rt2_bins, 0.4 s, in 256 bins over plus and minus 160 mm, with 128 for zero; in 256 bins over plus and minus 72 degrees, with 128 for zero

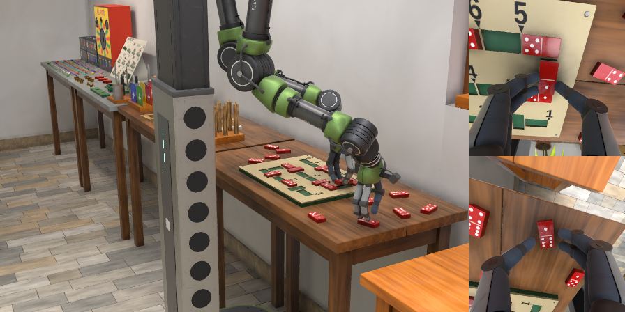R 284 -377 838, 0 0 -100, -90 -44 0, 36, tips 0 -27 145, 12 26 147, -12 26 147. L 349 -122 844, 0 0 -100, 11 -99 0, 23, tips 0 20 145, 12 -19 147, -12 -19 146. Base. Camera -584 -1649 1452, 34 90 -29, 93 -36 -2

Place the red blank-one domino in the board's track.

0 128 128 115 128 128 128 183 128 128 128 128 128 128 128 128 128 128 128 120 128 128 128 239 128 128 128 128 128 128 128 128 128 128 128 128
